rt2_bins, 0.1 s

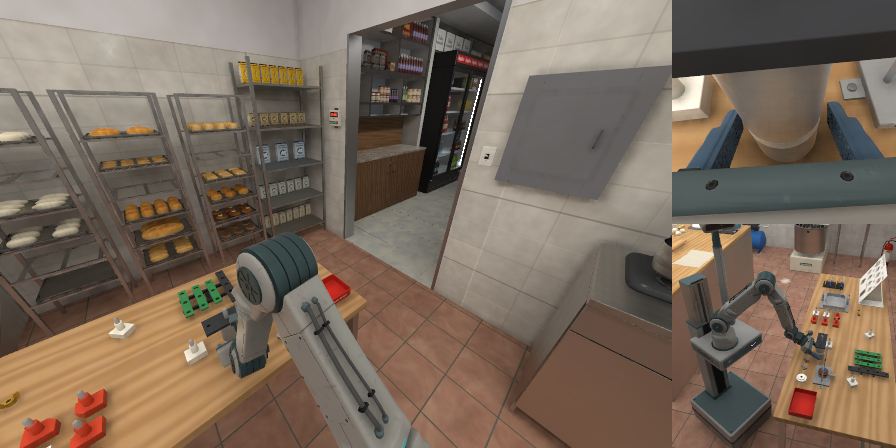R 554 315 26, 74 35 -58, 42 -91 -1, 74. Base. Camera 11 125 698, 85 -24 -47, -27 -96 0

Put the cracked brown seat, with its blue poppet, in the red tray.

0 122 125 130 128 128 128 84 128 128 128
